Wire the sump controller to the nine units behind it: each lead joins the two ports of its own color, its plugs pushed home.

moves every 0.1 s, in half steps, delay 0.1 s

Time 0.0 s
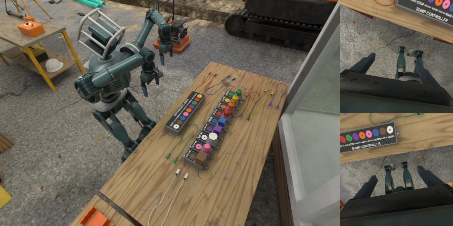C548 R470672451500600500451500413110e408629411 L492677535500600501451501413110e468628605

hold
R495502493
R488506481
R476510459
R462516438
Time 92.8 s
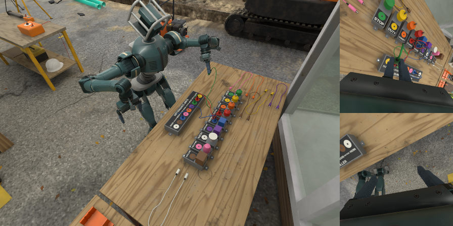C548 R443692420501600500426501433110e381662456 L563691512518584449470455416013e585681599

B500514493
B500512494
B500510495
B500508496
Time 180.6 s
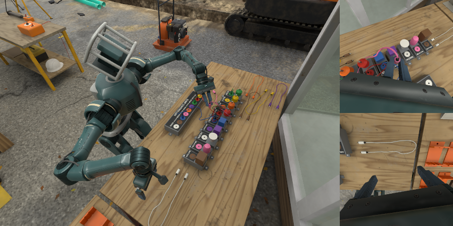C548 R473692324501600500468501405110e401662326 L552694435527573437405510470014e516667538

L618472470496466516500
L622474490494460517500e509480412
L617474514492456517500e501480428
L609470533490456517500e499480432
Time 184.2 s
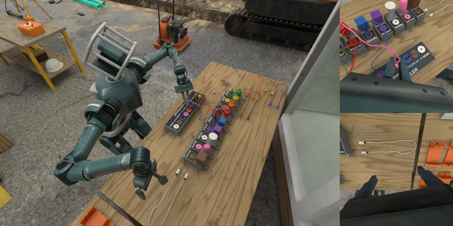C548 R473692324501600500468501405110e401662326 L522716460520576438403508479014e495674569

L492560499499498512500
L496534502499498506500
L498514502502500502500
hold
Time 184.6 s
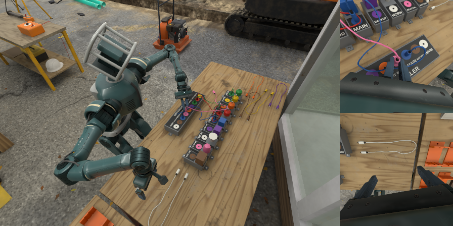C548 R473692324501600500468501405110e402662326 L520727459514576437402500478014e496678568

hold
L501504494
L499510490
L499514492
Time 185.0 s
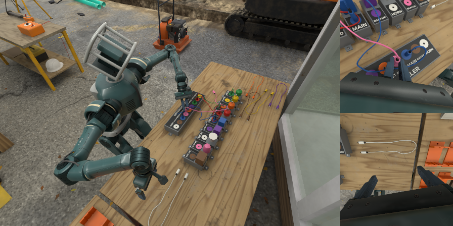C548 R473692324501600500468501405110e402662326 L520728459514577437402500479014e497678568

L498512496
L498508498
hold
hold
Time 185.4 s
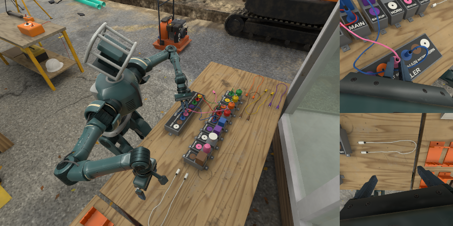C548 R473692324501600500468501405110e402662326 L519730458514577437402500479014e498679567

hold
L500504500
L500508502
L500514502
L500518502
L500520502
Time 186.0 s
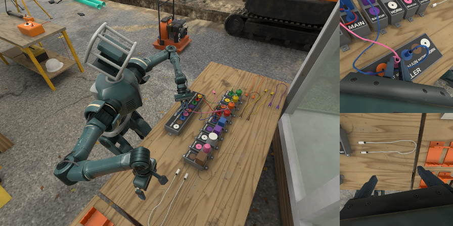C548 R472692324501600500468501405110e402662326 L519731458514576437402500479014e498680567

L500524502
L500528502
L500528502
L500534502
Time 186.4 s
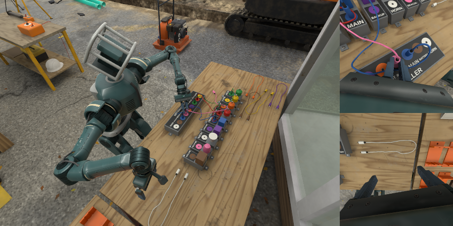C548 R472692324501600500468501405110e402662326 L519733458514575436402501479014e497680567

L500538502
L500540502
hold
hold
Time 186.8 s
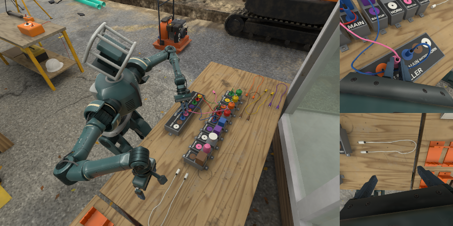C548 R472692324501600500468501405110e401662326 L519733457515574434402501479014e497681567

L500528502
L500518502
L500508502
L500502500
L500500500
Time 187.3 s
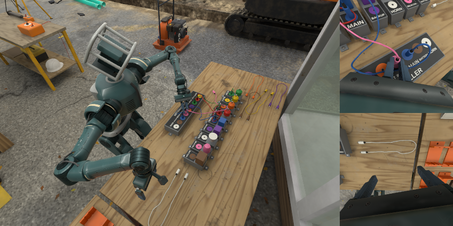C548 R472692324501600501468501405110e401662326 L519733457514575436402501479014e497681567

hold
hold
L500498502
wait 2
L500500500500500500500
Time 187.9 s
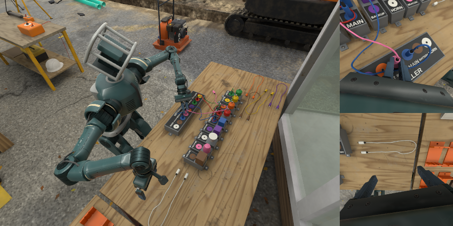C548 R473692324501600500468501405110e402662326 L519733457514576437402500479014e498680566

hold
hold
hold
L500500500500500500511
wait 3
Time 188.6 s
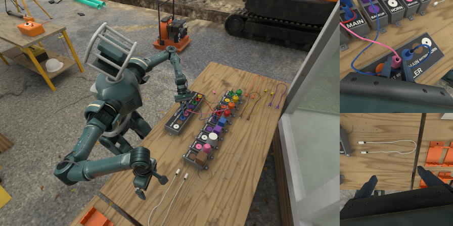C548 R473692324501600500468501405110e402662326 L519733457514576437402500479025e498680566

L500494502
L497478508502500498500
L497454514507502495500
L496426518515506489500
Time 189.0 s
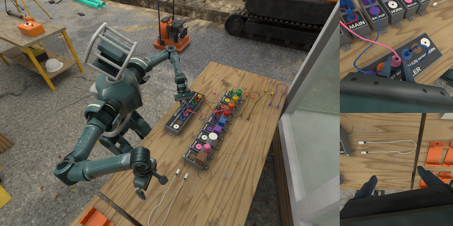C548 R473692324501600500468501405110e402662326 L519729459515577438402501479025e497680567

L502408524524510486500
L516408536534512483500
L537422548542510482500
L562450561548508485500e521458470
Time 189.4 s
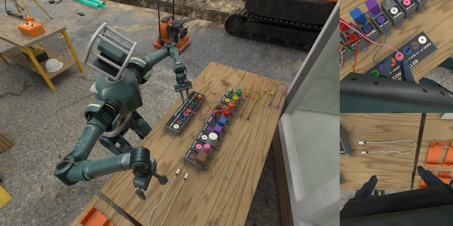C548 R473692324501600500468501405110e402662326 L522711465521586454402517487025e498672566

L581476571553506491500e523462468
L592496580557502496500e526472464
L598510584558500500500e528480461
L600516585558498506500e533486451
